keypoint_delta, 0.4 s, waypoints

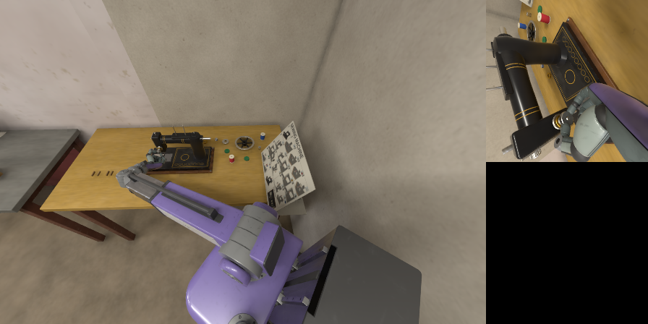R -464 720 636, -10 -12 99, 54 83 15, 2, tips 17 31 103, 18 64 104, 6 33 81, -8 30 73, -17 30 64. Base. Head -55 52. Camera 1669, 0 79 62, 100 0 0

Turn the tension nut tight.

R485497500552501503513496500t502510496i502490495m500499494r500498494l501500496 B500500500
